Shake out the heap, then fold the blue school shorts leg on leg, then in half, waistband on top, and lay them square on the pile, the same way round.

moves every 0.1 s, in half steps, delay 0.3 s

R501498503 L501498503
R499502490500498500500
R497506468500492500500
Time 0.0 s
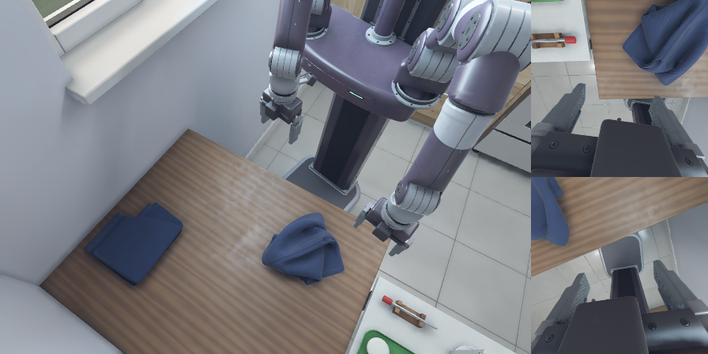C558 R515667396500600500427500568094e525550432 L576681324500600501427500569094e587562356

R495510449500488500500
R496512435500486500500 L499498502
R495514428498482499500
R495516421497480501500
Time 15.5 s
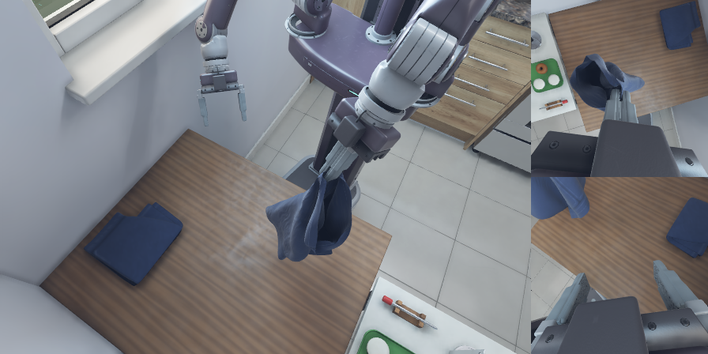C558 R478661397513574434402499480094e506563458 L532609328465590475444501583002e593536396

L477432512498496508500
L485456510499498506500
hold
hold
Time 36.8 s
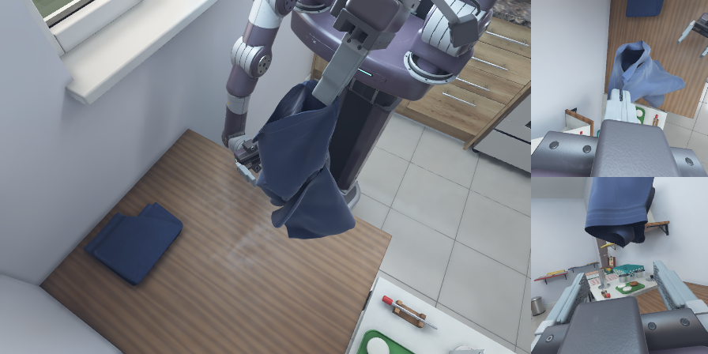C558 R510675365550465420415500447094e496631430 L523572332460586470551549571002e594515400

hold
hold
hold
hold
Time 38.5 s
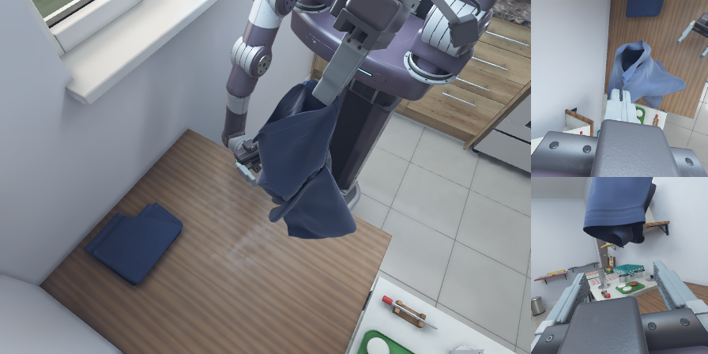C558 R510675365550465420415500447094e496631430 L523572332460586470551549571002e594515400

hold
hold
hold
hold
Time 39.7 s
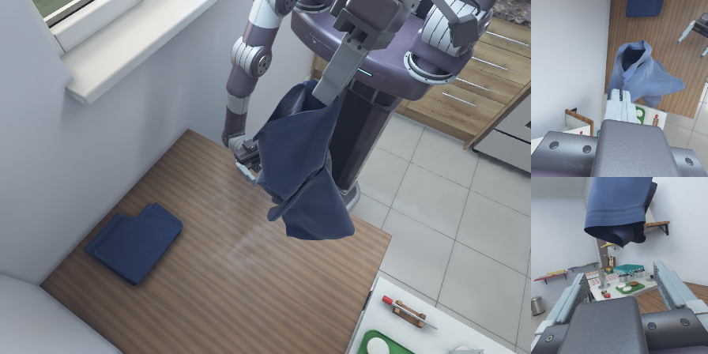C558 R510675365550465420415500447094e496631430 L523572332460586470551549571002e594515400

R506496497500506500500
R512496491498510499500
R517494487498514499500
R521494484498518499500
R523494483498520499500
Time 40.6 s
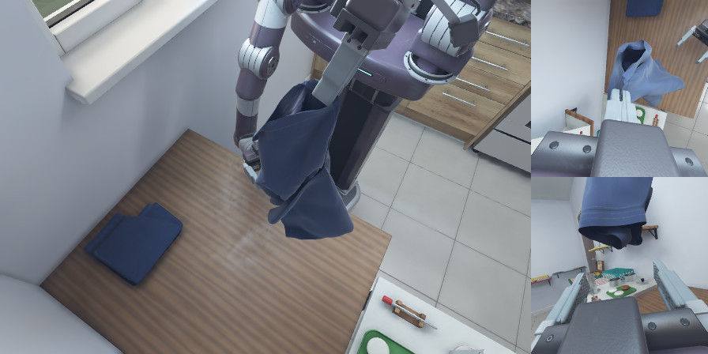C558 R514674361538464415409500459094e502629426 L523572332460586470551549571002e594515400

R524494482497524501500
R524494482498524499500e557500493 Le500500500
R523494483498522499500e558502499
R522494485498520499500e553502500
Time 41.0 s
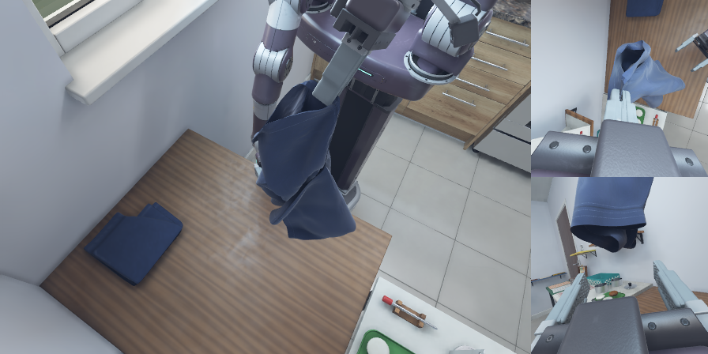C558 R519674357522463410403500476094e511628421 L523572332460586470551549571002e594515400

R520496489498520499500e548502500 Le498498499
R518496489498518499500e540502498
R514496492500514500500e532502500 Le500506500
hold
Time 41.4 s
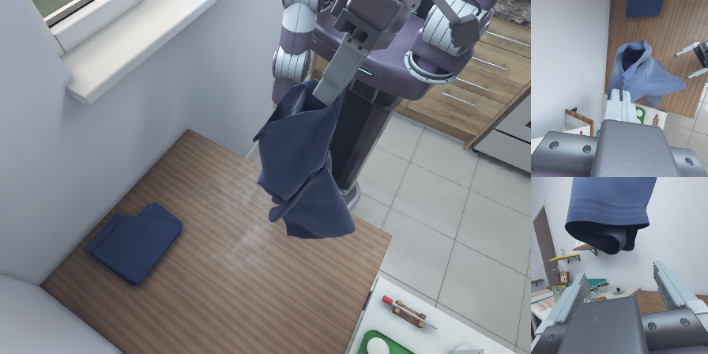C558 R524673353508461408400500492094e523628420 L524572332460586470551549571002e594514400

R502498501500502500500
hold
R501498503
hold
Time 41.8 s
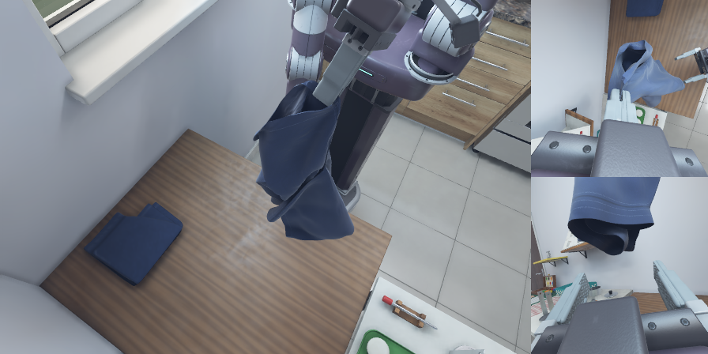C558 R527672351498461408400500502094e530629420 L524572332460586470551549571002e594515400

hold
hold
hold
hold
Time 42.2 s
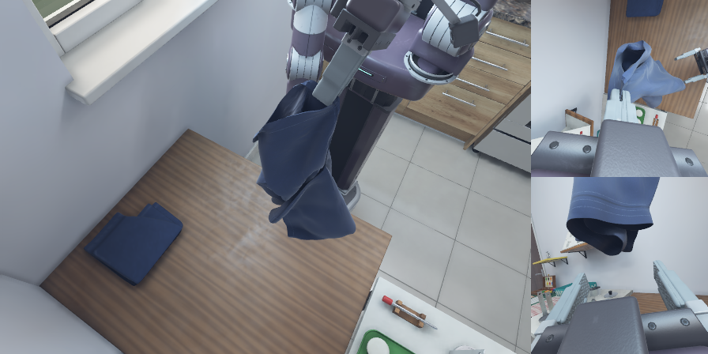C558 R527672351498461408400500502094e530629420 L524572332460586470551549571002e594515400

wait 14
R501492494
R503488483
R502484476
R502482471
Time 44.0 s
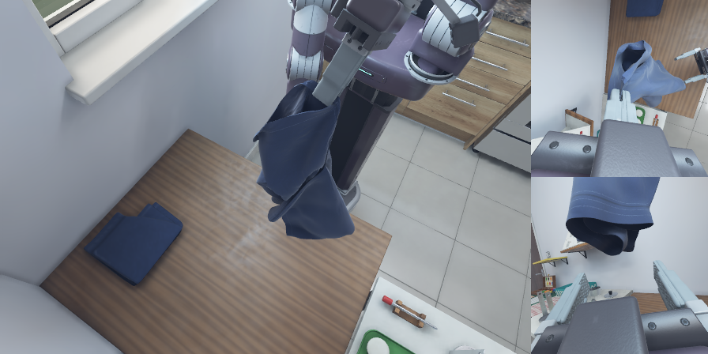C558 R527672350498461408400500502094e530628420 L524572332460586470551549571002e594515400

R504480468
R505478466
R505476464
R504478465
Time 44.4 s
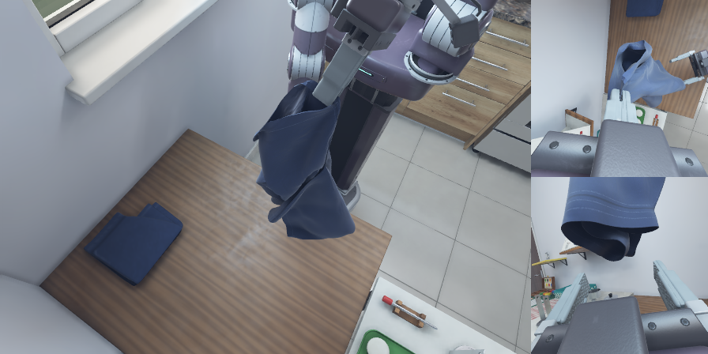C558 R527669345498461408400500502094e531627418 L524572332460586470551549571002e594515400

R504478465
R504478465
R504480465
R503480470
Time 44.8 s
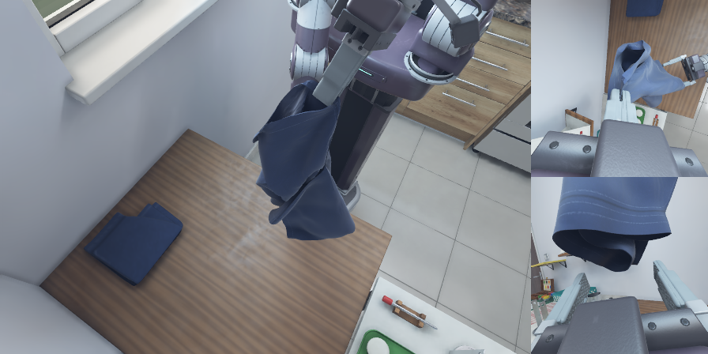C558 R529664335498461408400500502094e532624415 L524572332460586470551549571002e594515400

R502482476
R502486480
hold
R501496498
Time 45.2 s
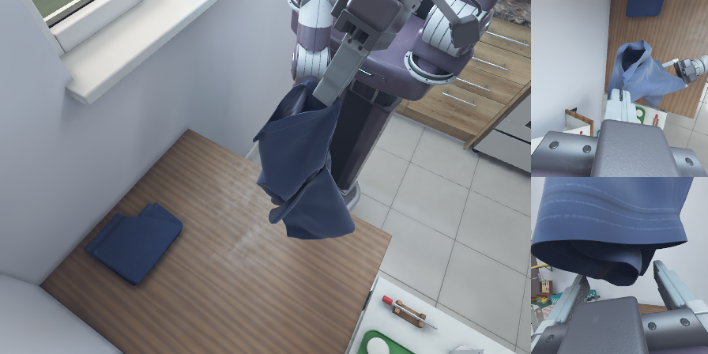C558 R529661329498461408400501502094e532622413 L524572332460586470551549571002e594515400

hold
hold
R500498504
hold
R499498506
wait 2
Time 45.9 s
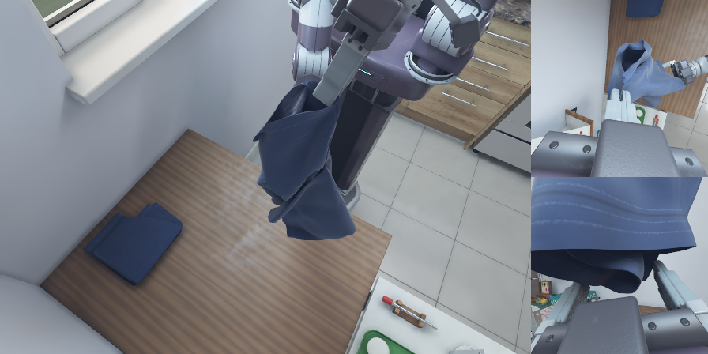C558 R530659327498461408400501502094e533622412 L524572332460586470551549571002e594515400

hold
R499496502499500502484
hold
R500498504
hold
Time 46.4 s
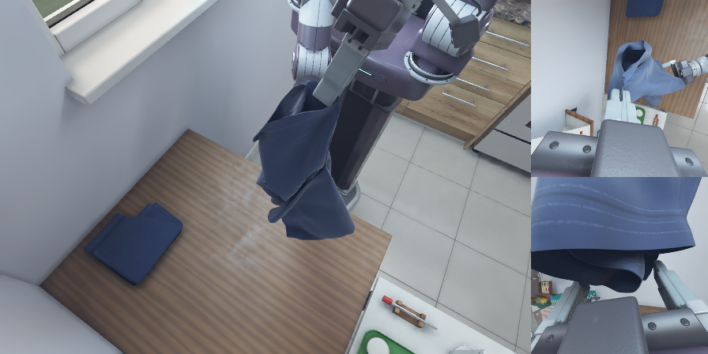C558 R529659327498461408400500502082e533622412 L524572332460586470551549571002e594515400

R501498503500500500485
hold
hold
hold
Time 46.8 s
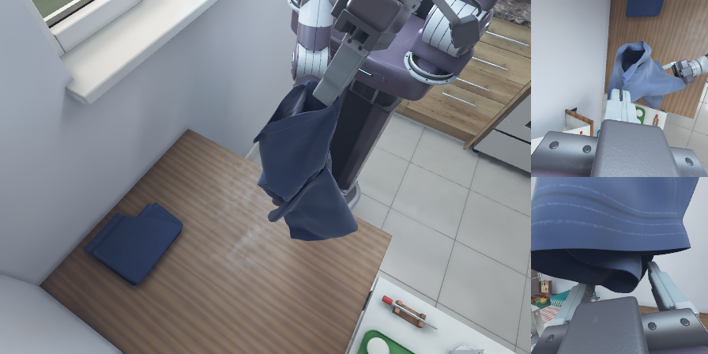C558 R529659327499461408400500502065e532622412 L524572332460586470551549571002e594515400

hold
hold
hold
hold
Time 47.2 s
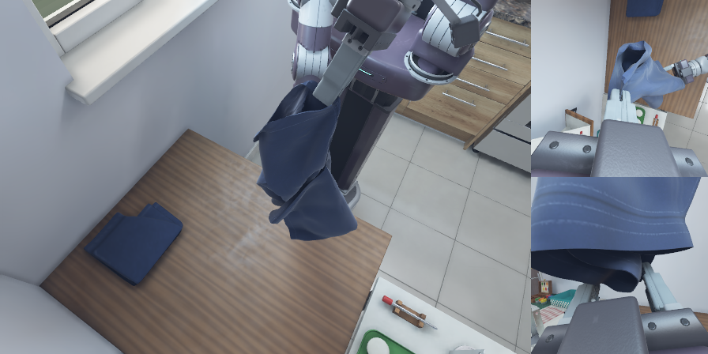C558 R529659327499461408400500502063e532622412 L524572332460586470551549571002e594515400

hold
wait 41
R500498504500500500490
R500498504500500500490
R501498503498500499494
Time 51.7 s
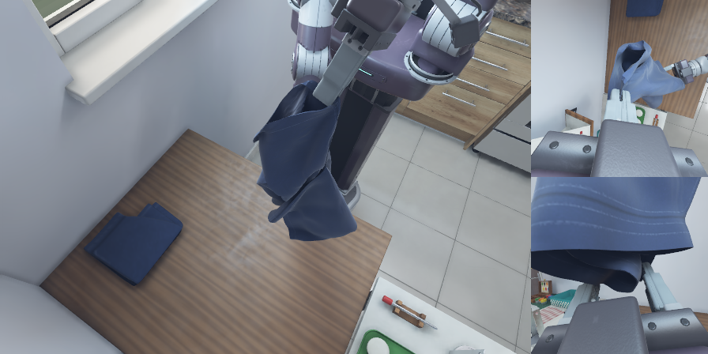C558 R529659327499461408400500502063e532622412 L524572332460586470551549571002e594515400

hold
R501498503500500500500
R500498504
R500498504500500500490
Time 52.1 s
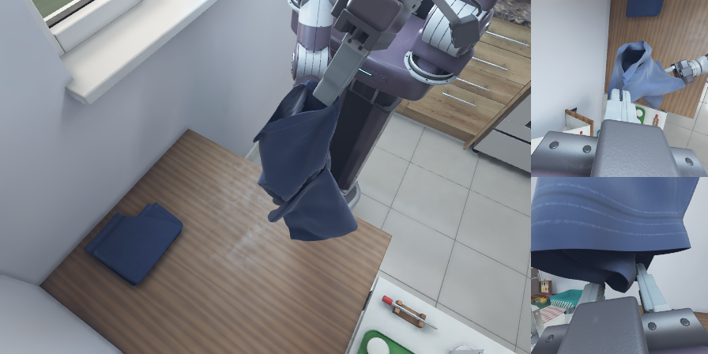C558 R529659327498461408400500502047e533622412 L524572332460586470551549571002e594515400

R501496503500500500490
R499496502500500500494
hold
hold
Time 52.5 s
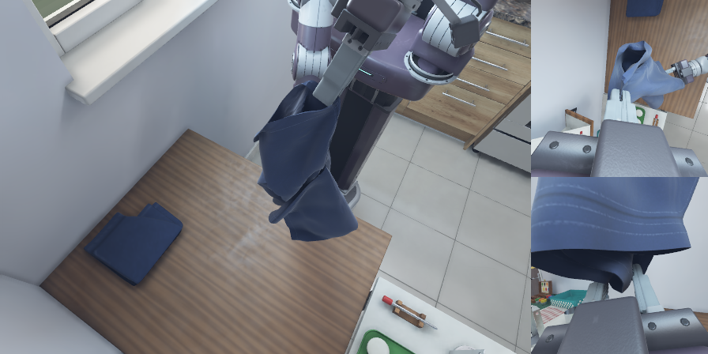C558 R529660327498461408400500502037e533622412 L524572332460586470551549571002e594515400

hold
R501498503500500500490
R501498503500500500490
R500498504500500500494
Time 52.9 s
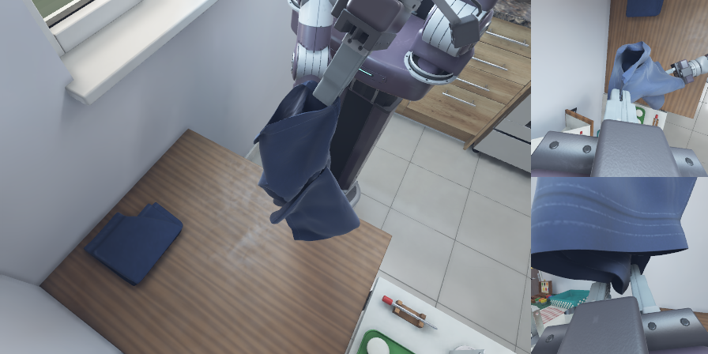C558 R529659327498461408400500502031e532622412 L524572332460586470551549571002e594515400

hold
hold
R501498503
R501498503498500499492
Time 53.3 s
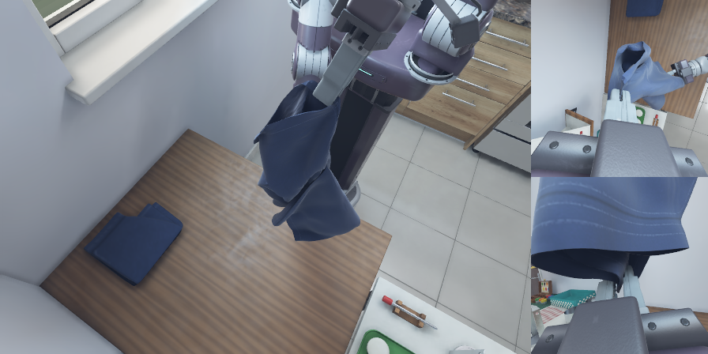C558 R529659327498461408400500502015e532621412 L524572332460586470551549571002e594515400

R501498503498500499492
hold
hold
hold
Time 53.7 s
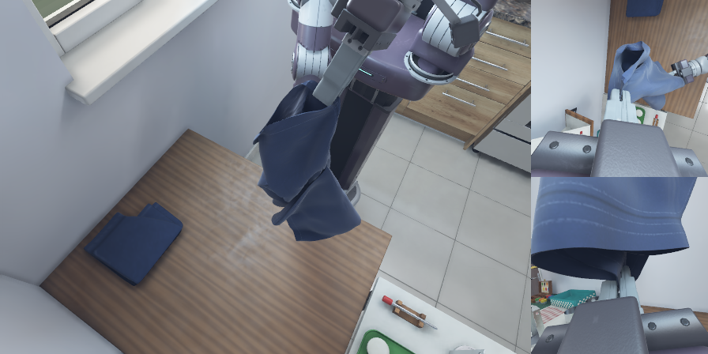C558 R529659327498460408400501502007e533622412 L524572332460586470551549571002e594515400

hold
hold
hold
hold
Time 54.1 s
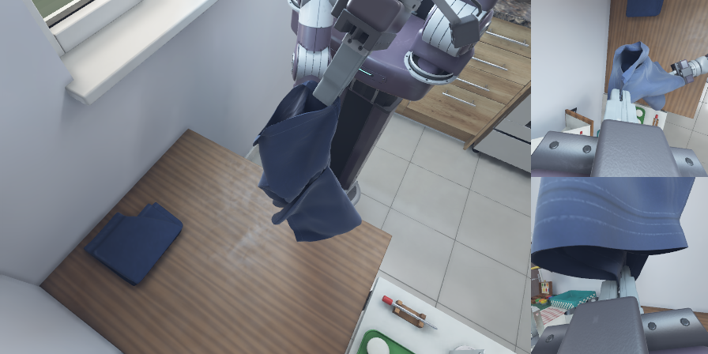C558 R529659327498460408400501502007e533622412 L524572332460586470551549571002e594515400

hold
hold
hold
hold
hold
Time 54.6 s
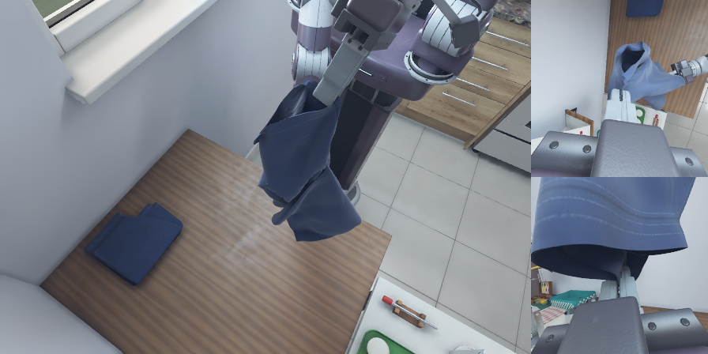C558 R529660327498460408400501502007e533622412 L524572332460586470551549571002e594515400

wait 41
Re500492488
Re498486476 Le497500498
Re498486476
R496494507503500499500e498478480 L502498501
R488492525514502496500e491450483 L509508496498498499500e499500497
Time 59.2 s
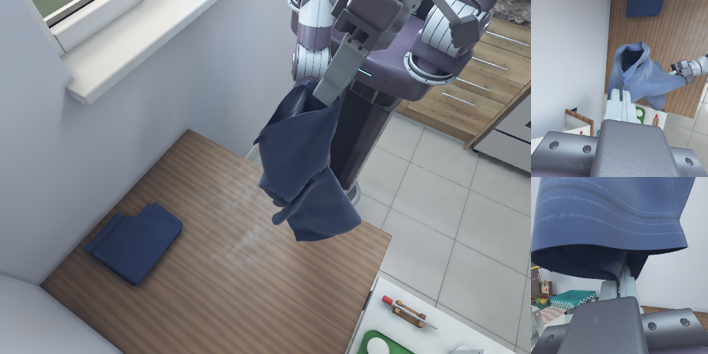C558 R529660327498461408400501502007e532621410 L524572332460586470551549571002e594515400

R477484540523504492500 L515512490498498496500e499496497
R475484548527506493500 L518516489496498495500e499498495
R473482547527506493500 L518516489495498497500
R471480546526506494500 L517516487495496497500
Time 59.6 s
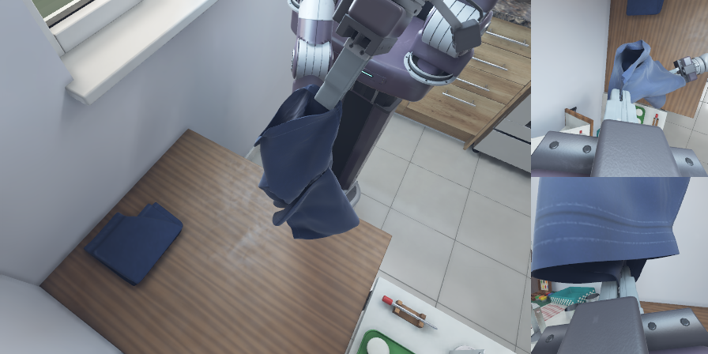C558 R527658331496470405400503503007e531610406 L525573330461587469551549571002e594515400

R473480542525506496500 L517518487
R474480541525508496500 L516518488497496498500
R475480539525508496500 L516518488497496498500
R475480539526508499500 L518518489498496496500
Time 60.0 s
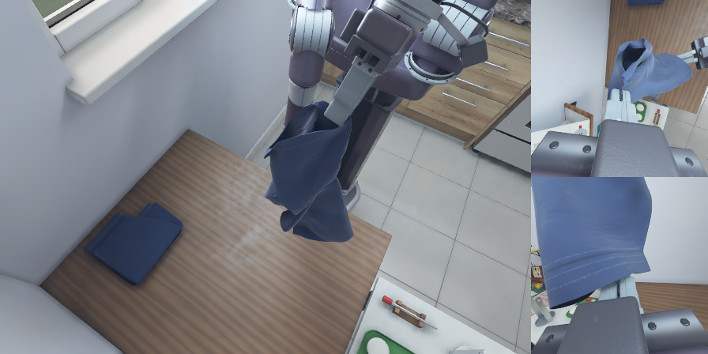C558 R522655339492487401400505508007e529597407 L528577328463587466551549571002e594515399

R476478537526508499500 L518518489498496496500
R477476535526506499500 L516518488497494498500
R478476531526506499500 L515518490497494498500
R480476528526506499500 L515518490497496498500
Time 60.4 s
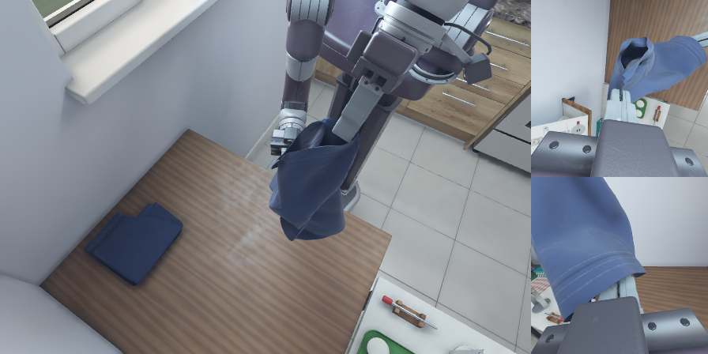C558 R517652347486506401401505514007e526582410 L532582324466587464550549571002e594516398

R481474526525506500500 L515518490497496498500
R483472522525506500500 L515518490497496498500
R484472521525504500500 L515518490497496498500
R485472519526502499500 L515520490498494499500
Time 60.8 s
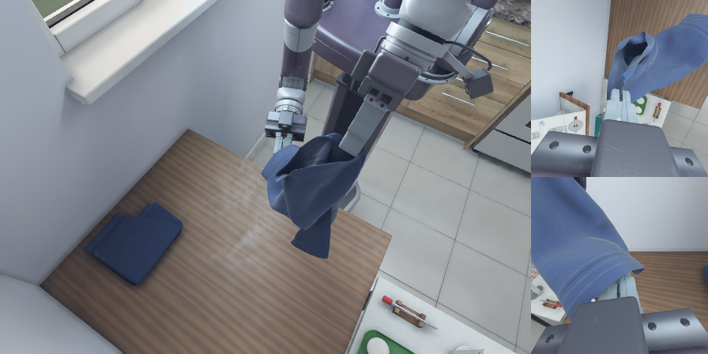C558 R512647353483525405402503519007e524566414 L535586322468587461548550572002e594516397

R486470517528502500500 L514522492500494500500
R485466514529500502500 L514522492500494500500
R485466514530498503500 L515522495500494500500
R485464514531496506500 L516524496500494500500
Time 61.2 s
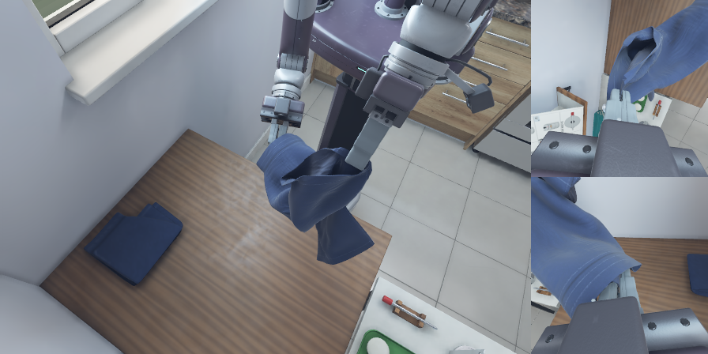C558 R508640357480545413402498521007e524547423 L538591319471586459545550574002e593517395

R485460514531496506500 L516526496499492502500
R484460512531494506500 L516526496501492503500
R484460512531492506500 L515524497501492503500
R484458512531490506500 L517526498502490501500
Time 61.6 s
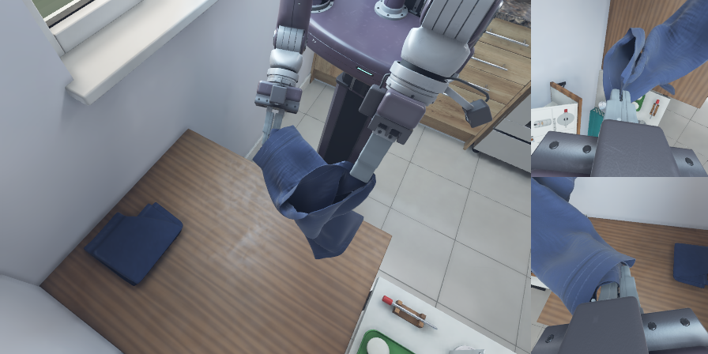C558 R506634360480560423402491518007e524537430 L541596317472587458542550576002e593517394

R488460509527488506500 L515522497501490503500
R492466507520490505500 L513516498501492503500
R489470507518492505500 L512512500500494500500
R489472507515492506500 L511512501500494500500
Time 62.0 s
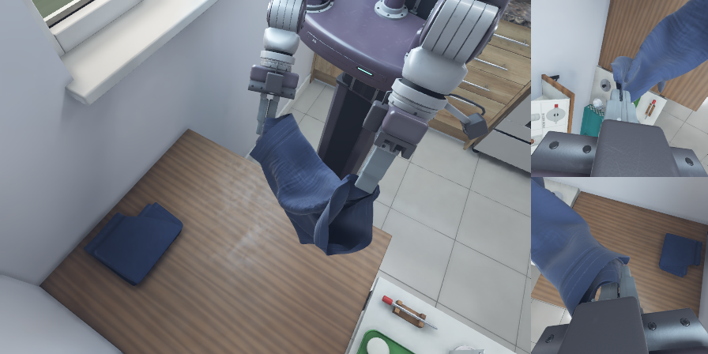C558 R503626362482575436402484509007e525528438 L544602316473587458536550579002e592518392

R494472506514490503500 L513512501501494503500
R495466504516486504500 L516514500502492504500
R494462503515484506500 L516512500501490503500
R492462502512484507500 L516512500501490503540
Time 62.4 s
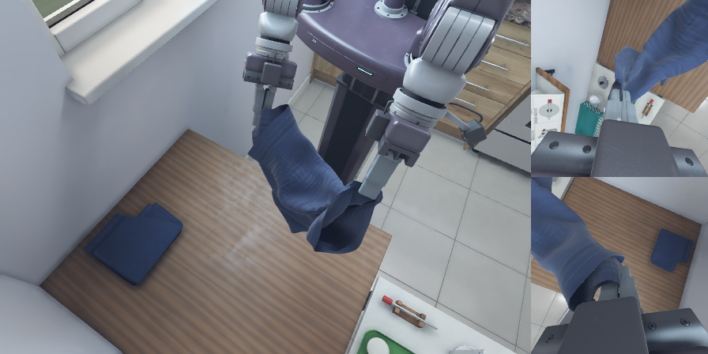C558 R501619363483583446402479499007e526523442 L547606315474586457531550581002e592519390

R493462500509484508500 L516508500501490503540
R496464500507484508500 L517506503502490504540
R496464500504482509500 L519504504502490504540
R497466501504482509500 L519504504502490504537
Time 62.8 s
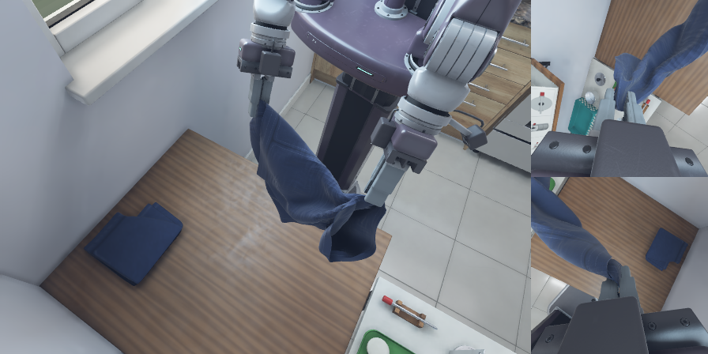C558 R499612363485586452404476486007e526522443 L550609314475586456525550583032e592519390

R498464499506482510500 L520504502501488503500
R498466499506480510500 L518504501501488503500
R497468498506480510500 L519502499502488504500
R497468498506480510500 L519502499502488504500
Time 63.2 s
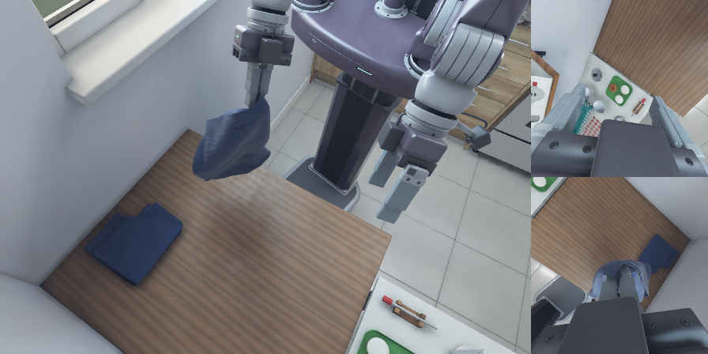C558 R499605362485587453408470473007e526520446 L553610315476586456517549586094e593519390

R499468497506478510500 L521504500501488503500
R499468497506476510500 L521504500501488503500
R499468497505476512500 L521504500502488504500
R498470499505476512500 L519502499502488504500
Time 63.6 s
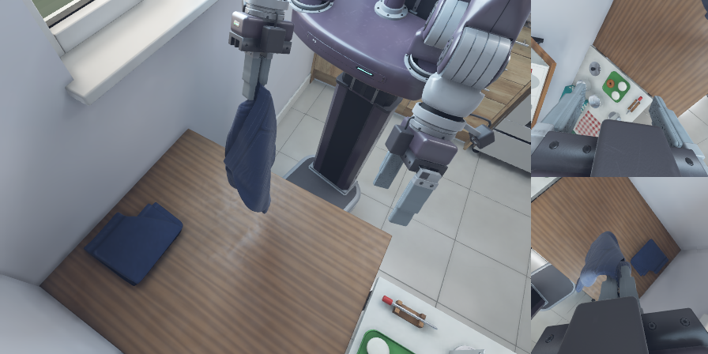C558 R498599361485588455416465458007e527520447 L557611314478586455508548588094e594519390

R499470497505476512500 L520502498501488503500
R499472497505474512500 L520502498501488503500
R499472497505472512500 L523504497502488504500
R500474496505474512500 L523502497502486504500
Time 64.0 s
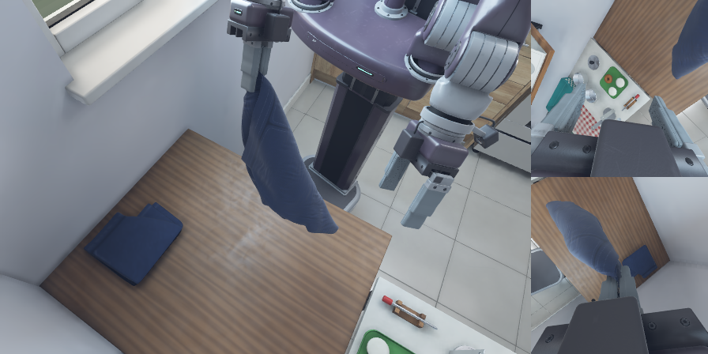C558 R498592360486589456430460441007e527519447 L562613313480586454498547588094e595519390

R503474495504474514500 L523502497500486504500
R503474495502472513500 L522502494500486504500
R501480498502480508500 L516502496
L508500502500496500500
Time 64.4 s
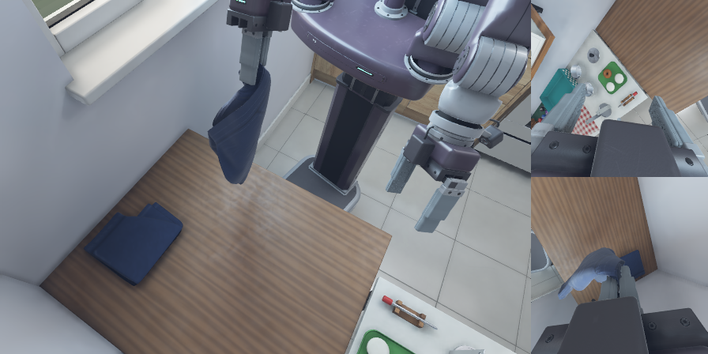C558 R498587358486589457447456427007e527519447 L566614312482586453488545588094e596520389

L502498504
L501498503500500500500
hold
hold
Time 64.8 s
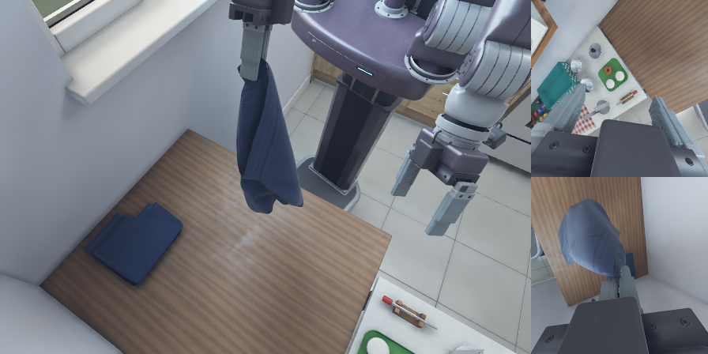C558 R498584357486589457456455422007e527519447 L568614311483586452484545588094e597520389

hold
hold
hold
R501498503500498500500
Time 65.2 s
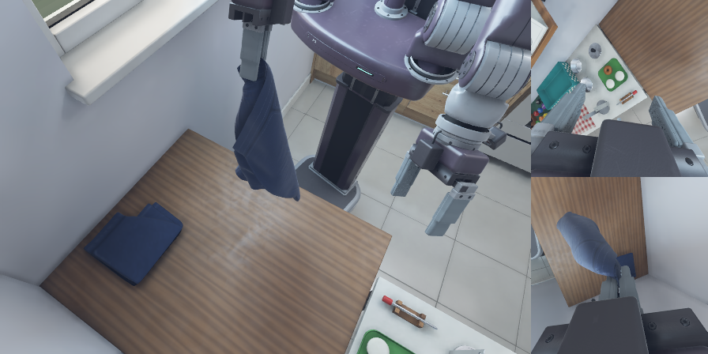C558 R498584357486589457456455422007e527519447 L568614311483586453484545588094e597520389

hold
hold
hold
hold
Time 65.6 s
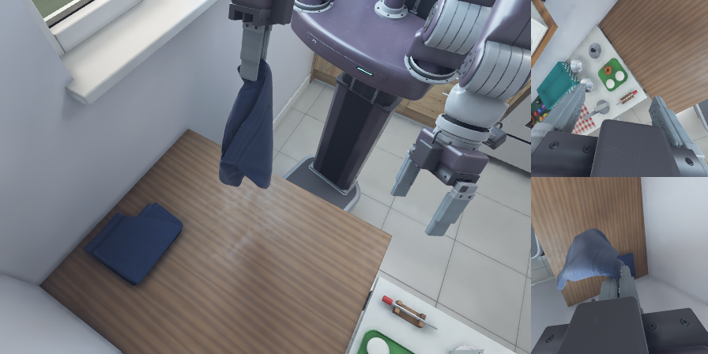C558 R498585357487589457456455422007e527519447 L568614311483586453484545588094e597520389

hold
hold
hold
hold
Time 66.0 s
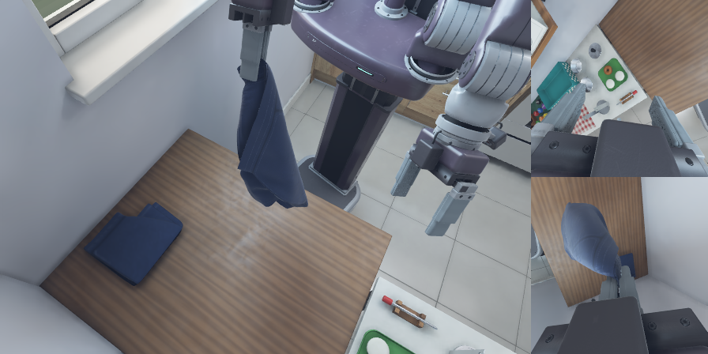C558 R498585357487589457456455422007e527519447 L568614311483586453484545588094e597520389

hold
hold
hold
hold
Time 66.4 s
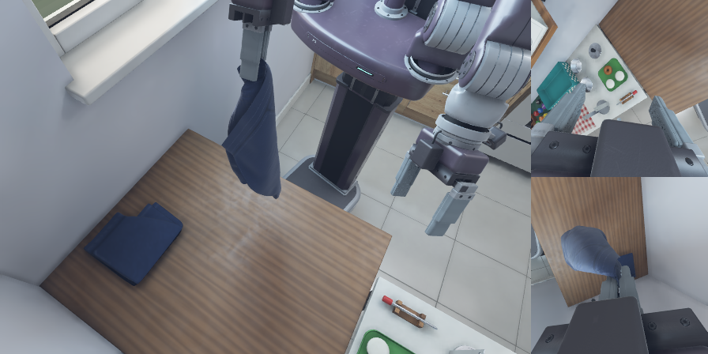C558 R498585357487589457456455422007e527519447 L568614311483586453484545588094e597520389

hold
hold
hold
hold
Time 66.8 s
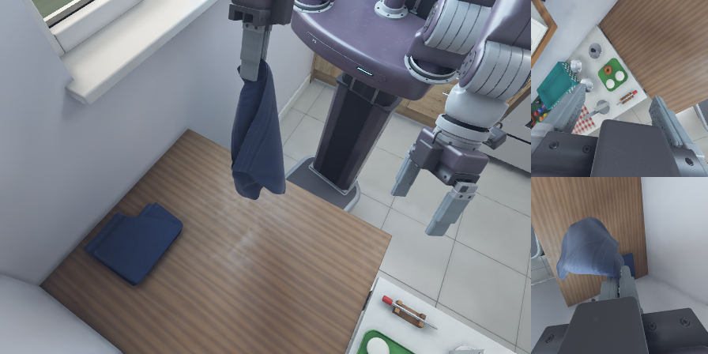C558 R498585357487589457456455422007e527519447 L568614311483586453484545588094e597520389

hold
hold
hold
hold
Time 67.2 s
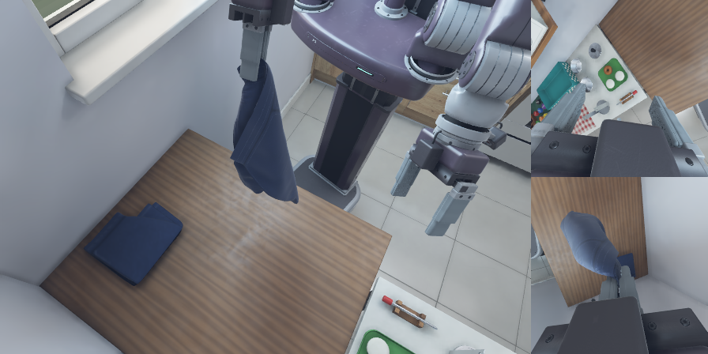C558 R498585357487589457456455422007e527519447 L568614311483586453484545588094e597520389

hold
hold
hold
hold
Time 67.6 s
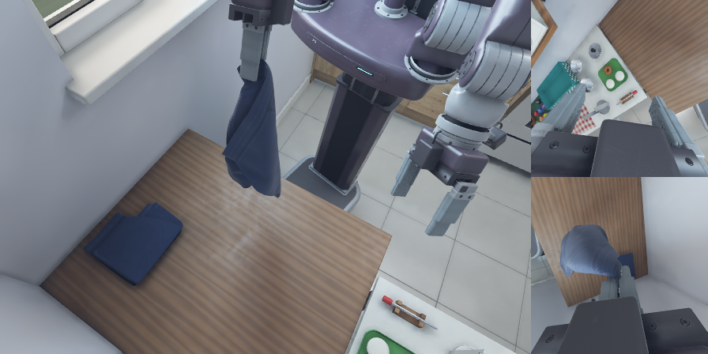C558 R498585357487589457456455422007e527519447 L568614311483586453484545588094e597520389

hold
hold
hold
hold
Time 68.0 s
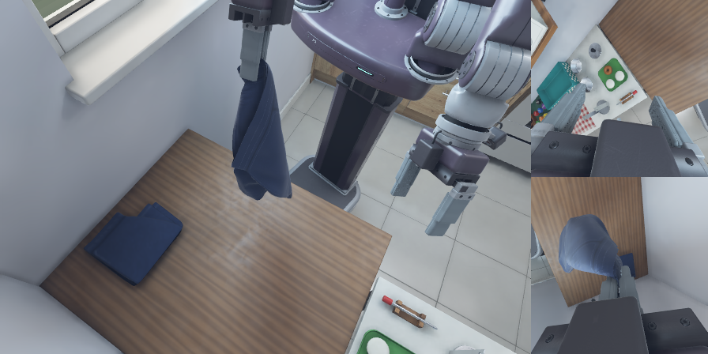C558 R498585357487589457456455422007e527519447 L568614311483586453484545588094e597520389

hold
hold
hold
hold
